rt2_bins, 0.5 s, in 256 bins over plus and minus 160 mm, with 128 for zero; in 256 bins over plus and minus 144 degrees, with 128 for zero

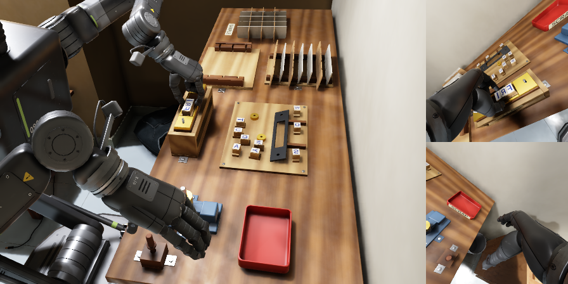R 503 -296 993, 0 0 -100, 100 0 0, 96, tips 15 -12 123, 21 106 124, 4 106 125, -13 107 122, -28 104 102. L 417 175 910, 0 0 -100, -100 -1 0, 15, tips 15 -26 124, 15 -67 125, 7 -44 67, -10 -40 60, -22 -40 53. Base. Camera 668 -618 1480, -18 73 -66, 98 19 -6

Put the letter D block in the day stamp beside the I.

0 128 128 128 128 128 128 0 128 128 128 128 128 128 128 128 128 128 128 128 128 128 128 132 127 142 128 128 128 211 128 129 128 128 128 128 127 128 131 128 128 130 128 128 131 128 128 128
